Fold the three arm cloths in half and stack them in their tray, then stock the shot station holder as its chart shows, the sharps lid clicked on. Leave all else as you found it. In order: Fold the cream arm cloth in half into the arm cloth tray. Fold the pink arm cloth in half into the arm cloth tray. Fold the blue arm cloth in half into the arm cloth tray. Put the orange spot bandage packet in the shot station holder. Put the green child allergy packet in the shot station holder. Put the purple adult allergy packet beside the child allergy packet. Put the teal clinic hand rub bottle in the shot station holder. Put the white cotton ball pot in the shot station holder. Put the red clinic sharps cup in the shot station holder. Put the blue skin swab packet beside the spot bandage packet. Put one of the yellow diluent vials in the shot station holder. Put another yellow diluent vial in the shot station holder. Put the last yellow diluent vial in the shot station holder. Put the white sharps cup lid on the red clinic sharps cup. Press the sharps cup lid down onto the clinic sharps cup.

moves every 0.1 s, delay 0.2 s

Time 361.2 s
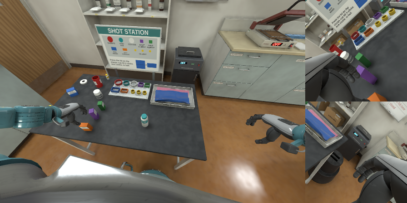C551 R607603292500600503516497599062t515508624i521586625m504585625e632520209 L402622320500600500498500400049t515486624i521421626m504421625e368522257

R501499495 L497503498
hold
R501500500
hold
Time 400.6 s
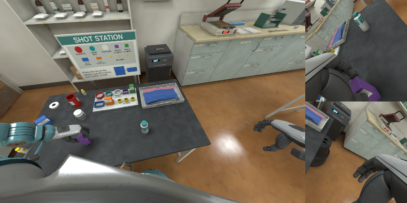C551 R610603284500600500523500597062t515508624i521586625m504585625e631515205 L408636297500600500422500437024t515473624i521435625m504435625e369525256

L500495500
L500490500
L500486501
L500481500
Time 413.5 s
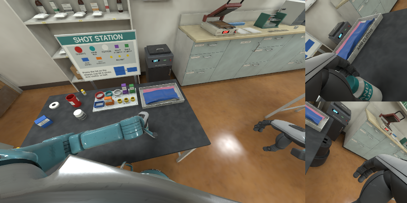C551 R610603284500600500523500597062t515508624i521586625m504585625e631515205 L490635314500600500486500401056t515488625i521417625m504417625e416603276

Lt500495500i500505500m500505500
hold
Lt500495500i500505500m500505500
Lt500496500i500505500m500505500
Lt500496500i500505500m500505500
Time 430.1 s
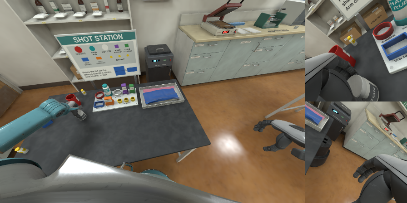C551 R610602284500600500523500597062t515508624i521586625m504585625e631515205 L382642338500600501552500415044t515484624i521425625m504426625e376575248

L500498500
L500496499
L500492500
L500488500
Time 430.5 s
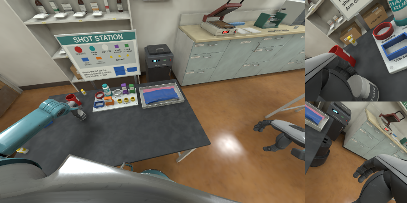C551 R610603284500600500523500597062t515508624i521586625m504585625e631515205 L383641338500600501552500415044t515484624i521425625m504426625e379580246

L500483500
L500478500
L500474500
L500470500
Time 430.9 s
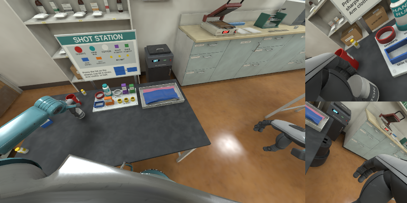C551 R610603284500600500523500597062t515508624i521586625m504585625e631515205 L383636338500600501552500415044t515484624i521425625m504426625e378578246

L500465500
L501462500
L504465504
L508470508499501500500
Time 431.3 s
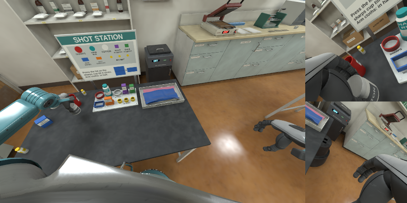C551 R610603284500600500523500597062t515508624i521586625m504585625e631515205 L383622338500600501552500415044t515484624i521425625m504426625e376574246

L514479515500503500500
L519487521500504500500
L524494526500505500500e496477532
L527497528500506500500
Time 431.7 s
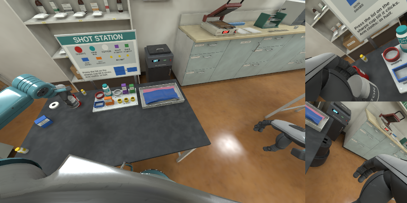C551 R610603284500600500523500597062t515508624i521586625m504585625e631515205 L387611343500600501550500413044t515484624i521425625m504426625e374569251

L527499528501506500500t499489498
L526500528501505500500
L527500529501505500500
L529500530500506500500
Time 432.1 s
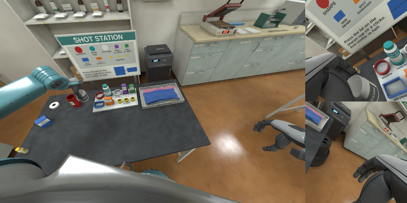C551 R610603284500600500523500597062t515508624i521586625m504585625e631515205 L398610354500600501543501410044t515484624i521425625m504426625e373561265

L529500530500506500500
L529500530501506500500
L529500530501506500500
L529499530501506500500
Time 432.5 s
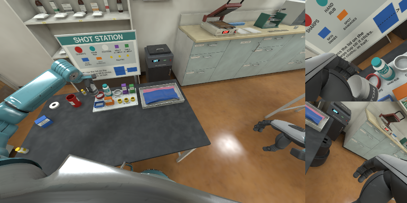C551 R610603284500600500523500597062t515508624i521586625m504585625e631515205 L409611366500600500536500407044t514484624i521425625m504426625e383571277

L529499530501506500500
L528500529501506500500
L527502528501506500500
L525504526501505500500
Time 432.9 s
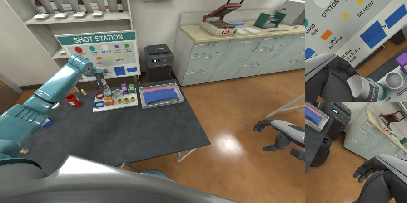C551 R610603284500600500523500597062t515508624i521586625m504585625e631515205 L421611379500600501527501404044t514484624i521425625m504426625e394577289

L520511521500504500500
L514519515500503500500
L508526509
L504529504
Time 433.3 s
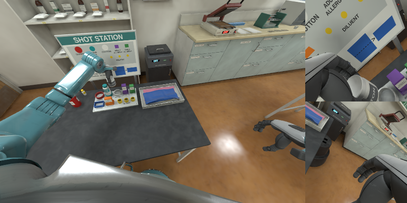C551 R610603284500600500523500597062t515508624i521586625m504585625e631515205 L431614389499600501521501402044t514484624i521425625m504426625e406578298

L501529501
L500526500
L500521499t501489499
L500517499
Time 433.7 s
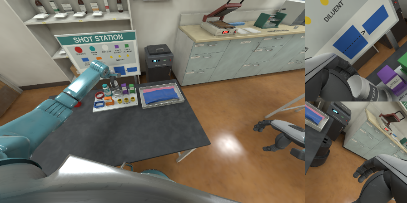C551 R610603284500600500523500597062t515508624i521586625m504585625e631515205 L432624391500600501520501402044t514484624i521425625m504426625e410581298

L499513500
L500508500
L500504500
hold
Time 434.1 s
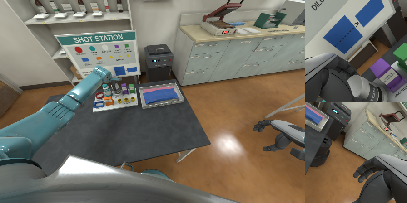C551 R610603285500600500523500597062t515508624i521586625m504585625e631515205 L432632391500600501520501402044t515484624i521425625m504426625e412583297

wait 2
L501500501
L501501501
L501502501
L500502500
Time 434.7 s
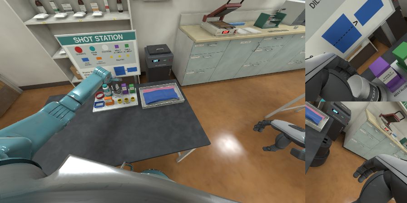C551 R610603284500600500523500597062t515508624i521586625m504585625e631515205 L432633391500600501520501402044t515484624i521425625m504426625e412584297

L500502500
L499503500499500500500
L500503500
L500502500
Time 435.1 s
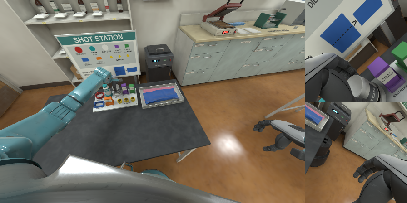C551 R610603284500600500523500597062t515508624i521586625m504585625e631515205 L433634391500600501520502402044t515484624i521425625m504426625e412584297

L500502500
L500502500
L500502500
L500502500
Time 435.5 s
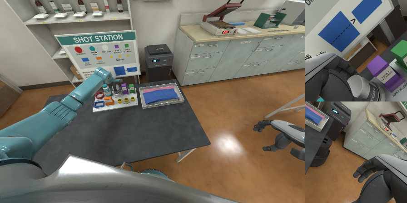C551 R610603284500600500523500597062t515508624i521586625m504585625e631515205 L433635391500600501520501402044t515484624i521425625m504426625e413584298

L500503500
L500505500
L500506500
L500505500
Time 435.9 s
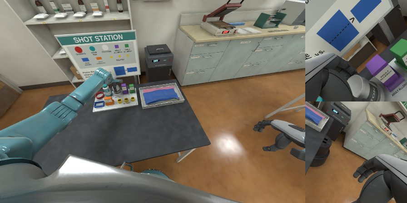C551 R610603284500600500523500597062t515508624i521586625m504585625e631515205 L433636391500600501520501402044t515484624i521425625m504426625e413584298

L500504500
L500503500
L500503500
L500502500
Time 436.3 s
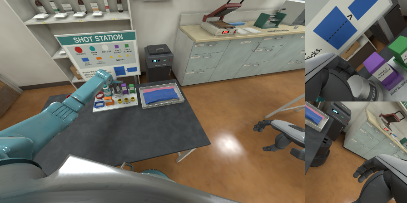C551 R610603284500600500523500597062t515508624i521586625m504585625e631515205 L433638391500600501520501402044t515484624i521425625m504426625e414585297

L500502500
L500502500
L500502500
L500502500
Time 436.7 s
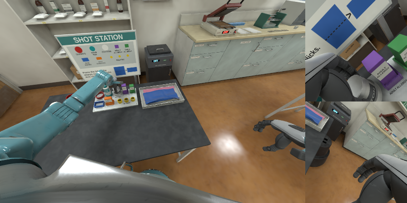C551 R610603284500600500523500597062t515508624i521586625m504585625e631515205 L433639391500600501520501402044t515484624i521425625m504426625e414585297

hold
L500500500
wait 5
Lt501489499i500506499
Lt501495500i500503500m500502500
Lt500501500i500499500m500499500
hold
Lt500501500i500498500m500498500
Lt500502500i500498500m500498500
Lt500503500i500497500m500497500
Lt500508500i500491500m500491500
Lt500505500
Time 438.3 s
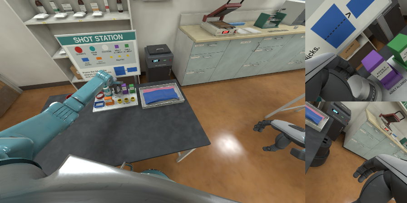C551 R610603284500600500523500597062t515508624i521586625m504585625e631515205 L433639391500600501520501402048t515487624i521423625m504423625e414585297

hold
hold
hold
Lm501499500
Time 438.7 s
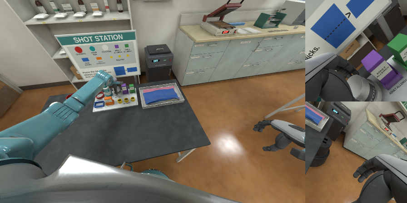C551 R610603284500600500523500597062t515508624i521586625m504585625e631515205 L433639391500600501520501402062t515492624i521415625m503415625e414585297

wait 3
L500498500
L500494500
L500488500
L500483500t500501500i500499500m500499500
L499476500
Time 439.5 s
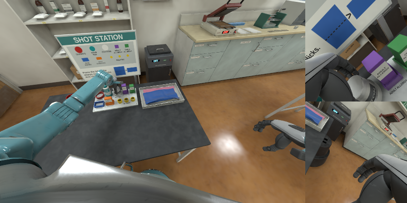C551 R610603284500600500523500597062t515508624i521586625m504585625e631515205 L433638391500600501520501402063t515493624i521414625m504414625e414585297

L499471500i500499500
L500466500i500499500
L499464499t501501500i500499500m500499500
L492468497i500499500
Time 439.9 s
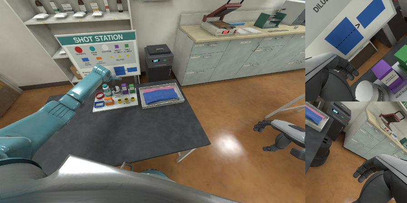C551 R610603284500600500523500597062t515508624i521586625m504585625e631515205 L432629391500600501520501402065t515493624i521414625m504413625e411583298

L484476494t500501500i500499500m500499500
L473487490500499500500t500501500i500499500m500499500
L466495487t500501500i500499500m500499500
L462500486500499500500t500501500i500499500m500499500
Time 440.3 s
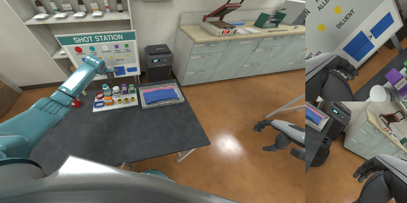C551 R610603284500600500523500597062t515508624i521586625m504585625e631515205 L429616390499600501520501402066t515494624i521412625m504412625e407579298

L461501486500498500500t500502500i500499500m500498500
L461501486i500499500m500499500
L461500485499498500500i500499500m500499500
L461500485i500499500e476487481
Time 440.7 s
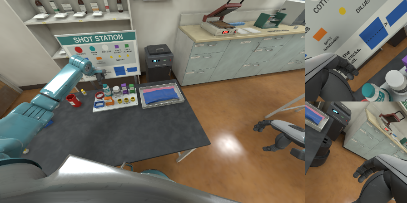C551 R610603284500600500523500597062t515508624i521586625m504585625e631515205 L414615384500600501522501402069t515495624i521411625m504411625e397577291

L461501486t500501500i500498500m500499500
L460501486500499499500i500499500
L461501485500498499500t500501500i500499500m500498500
L461501485500498500500t500501500m500499500
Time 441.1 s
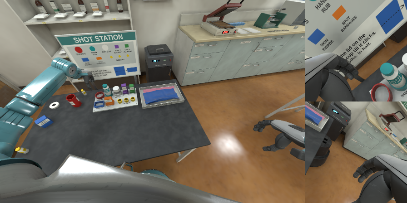C551 R610603285500600500523500597062t515508624i521586625m504585625e631515205 L398615378500600500524501403071t515496624i521410625m504410625e387573283

L461501486t500502500i500499500m500499500
L462503486500498500500i500499500
L463505486i500499500m500499500
L468508488i500499500
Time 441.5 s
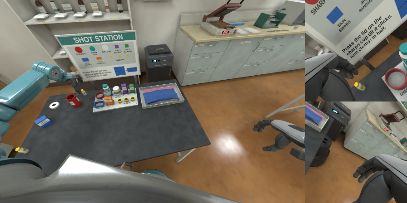C551 R610603285500600500523500597062t515508624i521586625m504585625e631515205 L384615372500600501526500403073t515497624i521409625m504409625e380567275

L473510490499499500500t500501500i500499500m500499500
L478511492499498500500
L483510494
L489508495
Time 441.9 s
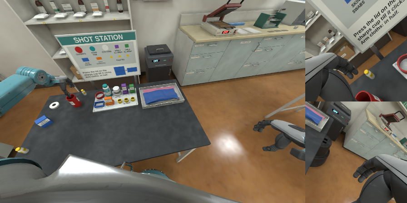C551 R610603285500600500523500597062t515508624i521586625m504585625e631515205 L368618367500600500527500404075t515498624i521408625m504408625e376564271

L493505497
hold
hold
hold
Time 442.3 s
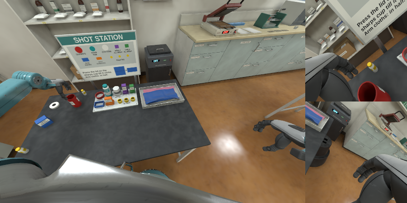C551 R610603285500600500523500597062t515508624i521586625m504585625e631515205 L363622365501600500529500404076t515499624i521408625m504408625e376564270

L500502500
L500505500t500499500
L500509500i500501500m500501500
L500513500t500498500i500502500m500502500
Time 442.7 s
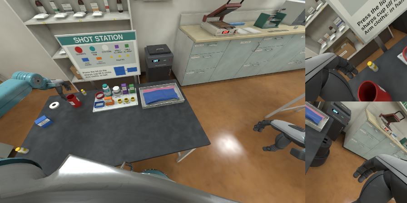C551 R610603285500600500523500597062t515508624i521586625m504585625e631515205 L362622364500600500529500404076t515499624i521408625m504408625e376564270

L500517501t500496500i500503500
L500520501t500498500i500502500m500502500
L500519500t500496500i500502500
L499516500t500499500i500501500
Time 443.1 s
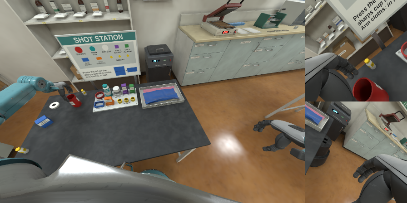C551 R610603285500600500523500597062t515508624i521586625m504585625e631515205 L362628365501600500529500404071t515496624i521410625m504410625e377567271

L499511500
L500507500t500501500
L500503500
hold
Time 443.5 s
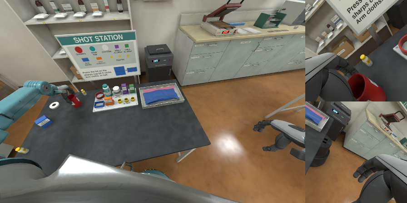C551 R610603285500600500523500597062t515508624i521586625m504585625e631515205 L362634365500600500529500404069t515495624i521411625m504410625e380571272

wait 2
Lt500495500i500505500m500505500
hold
Lt500495500i500505500m500505500
Lt500496500i500505500m500505500
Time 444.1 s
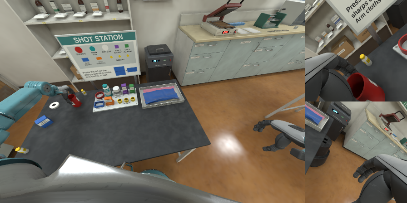C551 R610603285500600500523500597062t515508624i521586625m504585625e631515205 L362635365500600500529500404064t515493624i521414625m504413625e380571272

Lt500496500i500505500m500505500
Lt500496500i500505500m500505500
Lt500496500i500505500m500505500
Lt500496500i500505500m500505500
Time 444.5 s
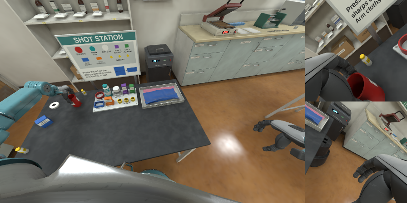C551 R610603285500600500523500597062t515508624i521586625m504585625e631515205 L362635365500600500529500404054t515488624i521419625m504419625e380571272

Lt500501500i500499500m500505500
Lt500498500i500501500m499500500
Lt500493499i500504499m500500499
Lt500488499i500507499m500501499
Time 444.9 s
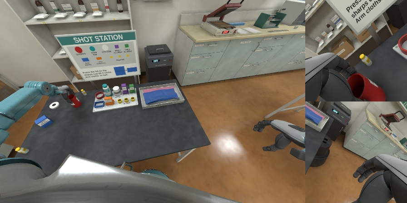C551 R610603285500600500523500597062t515508624i521586625m504585625e631515205 L362635365500600500529500404050t515488625i521422626m504424626e380571272

Lm500503499
Lt501489499i500508499m500504499
hold
hold
L500498500m500504500
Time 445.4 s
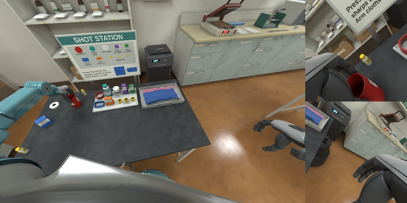C551 R610603285500600500523500597062t515508624i521586625m504585625e631515205 L362635365500600500529500404047t515485624i522423625m504423625e380571272

L500496500
L500491500
L500487500
L500483500
L501480501
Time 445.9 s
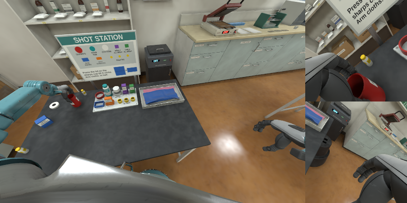C551 R610603285500600500523500597062t515508624i521586625m504585625e631515205 L362633365500600500529500404047t515486624i522423625m504423625e379570271

L504478502
L508479504
L515482507500499500500
L522487511
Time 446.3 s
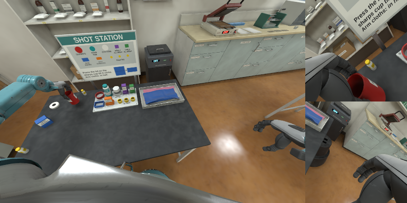C551 R610603285500600500523500597062t515508624i521586625m504585625e631515205 L363625365500600500529500404047t515486624i522424625m504423625e377566271

L529493515
L534497517500499500500
L536499518
L536500518
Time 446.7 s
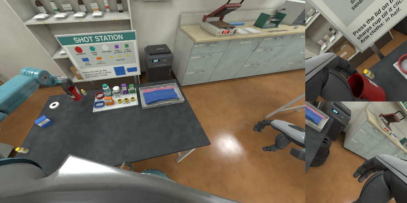C551 R610603285500600500523500597062t515508624i521586625m504585625e631515205 L371619369500600500530500404047t515486624i522424625m504423625e379567274

L536500518500499500500
L534500517
L530502515
L525505512
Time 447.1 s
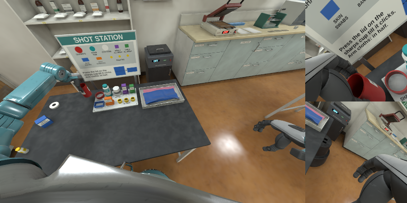C551 R610603285500600500523500597062t515508624i521586625m504585625e631515205 L386619377500600500531500405047t515486624i522424625m504423625e386572281

L520506510500499500500
L515506508
L509509504
L504511501
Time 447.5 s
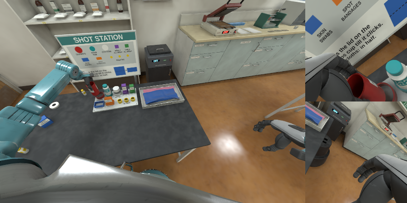C551 R610603285500600500523500597062t515508624i521586625m504585625e631515205 L396621382500600500531500405047t515486624i522424625m504423625e392576287

L500509500
L499506500
L500504500
hold
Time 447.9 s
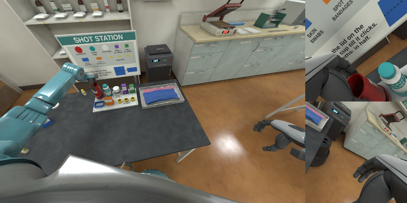C551 R610603285500600500523500597062t515508624i521586625m504585625e631515205 L399625383500600500532500405047t515486624i522424625m504423625e395578288

L500500500
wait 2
L500500500
L500501501500500501500
L500502501500500502500
